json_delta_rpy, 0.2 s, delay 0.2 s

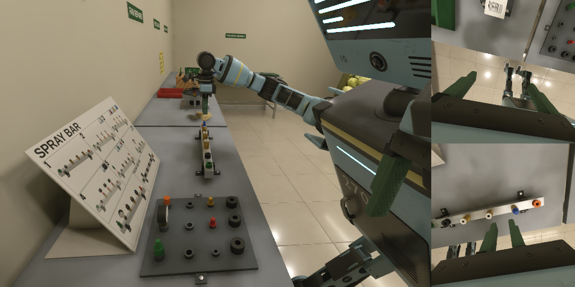R 467 -573 1032, -1 -1 -100, 1 -100 1, 25. L 316 245 1147, 0 0 -100, 0 -100 0, 110. Base. Camera 521 351 1303, -11 -90 -42, -99 10 4

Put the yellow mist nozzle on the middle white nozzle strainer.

{"right": {"position": {"x": 1.0, "y": 47.2, "z": -8.6}}}
